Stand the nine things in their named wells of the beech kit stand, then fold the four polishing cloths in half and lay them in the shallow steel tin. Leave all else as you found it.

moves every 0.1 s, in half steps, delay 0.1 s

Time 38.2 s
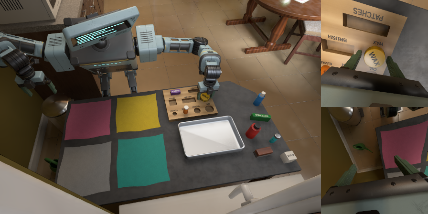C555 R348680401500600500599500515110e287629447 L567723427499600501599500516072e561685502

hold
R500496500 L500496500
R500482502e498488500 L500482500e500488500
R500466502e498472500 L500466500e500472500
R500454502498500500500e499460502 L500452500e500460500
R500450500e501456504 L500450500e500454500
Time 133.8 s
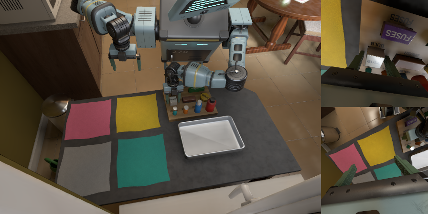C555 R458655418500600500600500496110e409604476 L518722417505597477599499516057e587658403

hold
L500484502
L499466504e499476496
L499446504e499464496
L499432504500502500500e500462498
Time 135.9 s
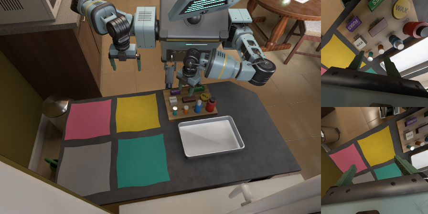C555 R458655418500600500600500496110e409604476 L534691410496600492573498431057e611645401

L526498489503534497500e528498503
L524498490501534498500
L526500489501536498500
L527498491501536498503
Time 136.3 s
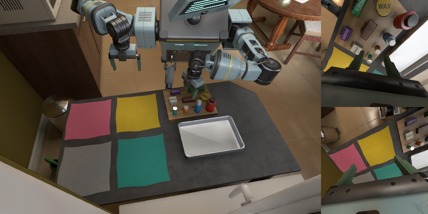C555 R458655418500600500600500496110e409605476 L539691408497600495552497415057e616645401

L527498491501536498500
L526500489501536498500
L526500489503536497500
L526500489503536495500
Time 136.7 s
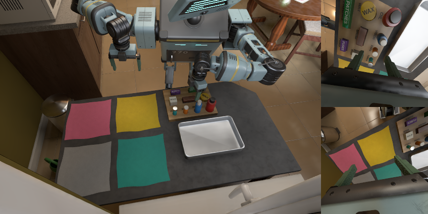C555 R458655418500600500600500496110e409605476 L545691406497600498527498404060e622646402

L524498490501534496500
L522498490501532498500
L519500493502526500500
L513500495502518500500
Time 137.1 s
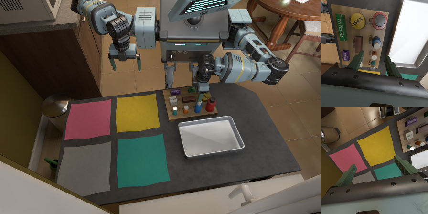C555 R458655418500600500600500496110e409605476 L550691403500600500502500400060e626647403

L507500496
L502500500500502498500
L500500500
hold
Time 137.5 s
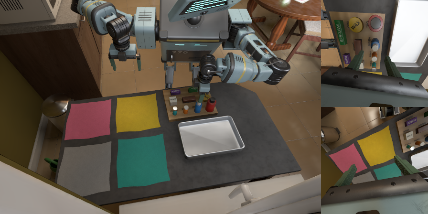C555 R458655418500600500600500496110e409605476 L552691403500600500496500400060e628647404

hold
B499498501
B499494502
B499490503
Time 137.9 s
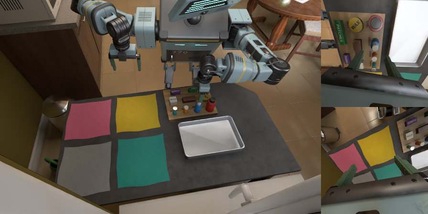C555 R458655418500600500600500496110e408605476 L551691403500600500497500400060e627647404

L498500500 B499487504
B499483506
B498479507
B498476508
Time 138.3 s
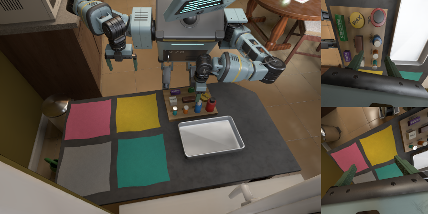C555 R453655417500600500600500497110e403605475 L547691404500600500498500400060e623647406

B498473509
B497471510
B497468511
B497466511
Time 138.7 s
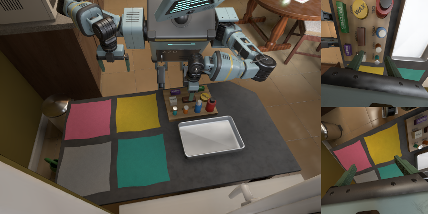C555 R444655416500600500600500500110e393605472 L537691406500600500501500400060e615647409

B497464512
B497463512
B497462513
B497462513
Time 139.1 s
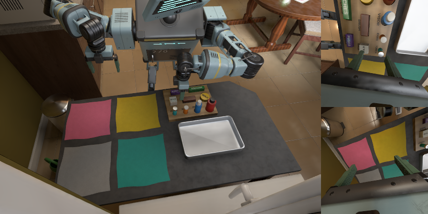C555 R431655415500600500600500504110e379605469 L525691407500600500505500400060e603647414

B497462513
B496462513
B496462513
B497463512
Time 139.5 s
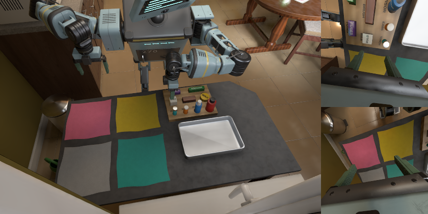C555 R419655412500600500600500508110e364605464 L513691409500600500509500400060e590647418

B497465512
B497467511
B498469510
B498471509
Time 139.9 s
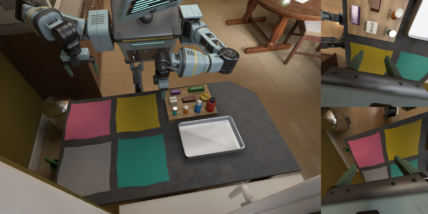C555 R407655410500600500599500511110e350605460 L501691409500600500512500401060e578647422

B498474509
B498477508
B498481507
B498484505
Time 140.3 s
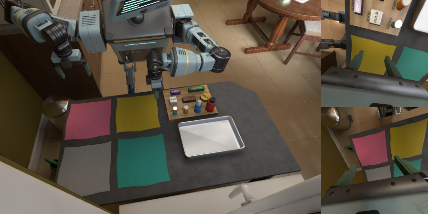C555 R398655407500600500599500514110e340605456 L493691410500600500515500401060e568647424

B499488504
B499492503
B500496502
hold
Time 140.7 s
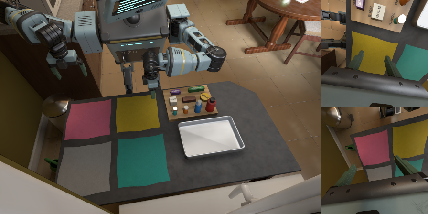C555 R395655406500600500599500515110e335605454 L489691410500600500516500401060e564647425

hold
hold
hold
hold
R498500500500502500500
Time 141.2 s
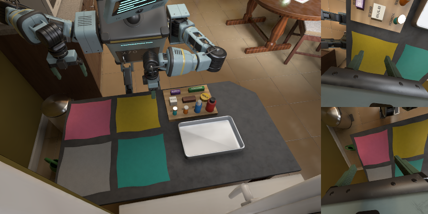C555 R395655406500600500599500515110e335605454 L489691410500600500516500401060e564647425

R496500499500504498500
R489502499500510498500
R483504498500516498500
R479506497499520496500e486514516
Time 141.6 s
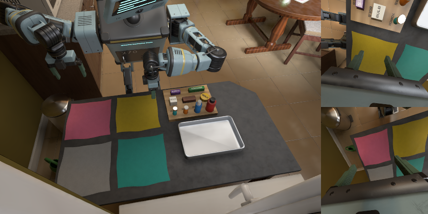C555 R393656406501600500600499509110e334606454 L489691410500600500516500401060e564647425

R475508498499524494500e481520521
R471510499500530492500e477528522
R469514500502534491500e474536521
R468516498502536491500e474540521
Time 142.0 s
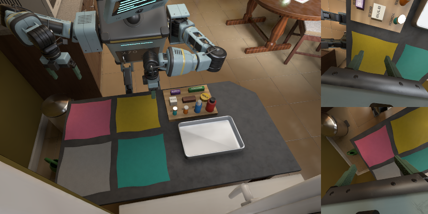C555 R388658406506600499599494490110e330611458 L489691410500600500516500401060e564647425

R470520497501538489500e474546521
R473526499503540487500e474554519
R477532500507542486500e477558514
R483536498509542485500e479564507
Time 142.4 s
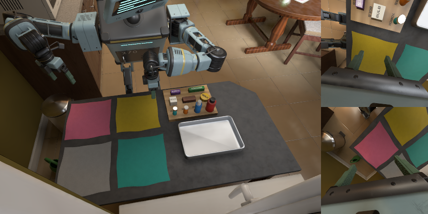C555 R382663406515599498591485461110e324621463 L489691410500600500516500401060e564647425

R491538496511540485500e482566502
R501542496511540485500
R513544495513538486500e492574485
R523544492515534486500e498564476
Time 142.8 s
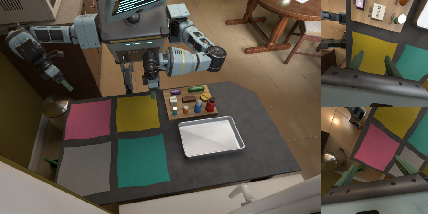C555 R381672405526596500573480435110e320636463 L489691410500600500516500401060e564647425

R533544492517532487500e503568470
R545542491518530489500e510570458
R553540491518528491500e517564452
R561534489517524494500e525556444
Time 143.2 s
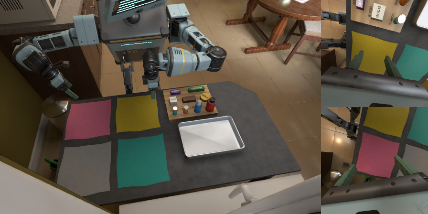C555 R390681403535593505554484417110e321651457 L489691410500600500516500401060e564647425

R568528491516520498500e530546439
R574524491515518502500e535536433
R577520495514514505500e540528430
R576516497512512507500e542518431
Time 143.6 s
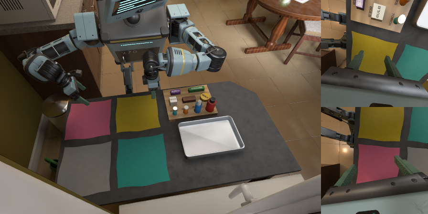C555 R405687401536592511541495409110e327662443 L489691410500600500516500401060e564647425

R572512498509512510500e547508432
R568508501507512513500e549498434
R565506502504510516500e552490435
R559506504500510516500e551482442
